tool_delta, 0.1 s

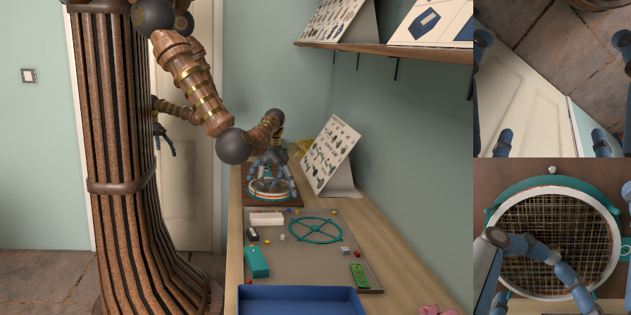R 153 575 1380, 0 100 0, 71 0 71, 16, tips 0 -18 163, 121 0 174, 0 18 163, -121 0 174. L -441 611 1898, 0 100 0, -1 0 -100, 195, tips 0 110 179, 110 0 179, 0 -110 179, -110 0 179. Base. Camera 611, 1 31 95, 100 -2 0

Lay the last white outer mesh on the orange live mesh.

R500500500500500500499t500499500r500500500 L500500500500500500500 B500500500
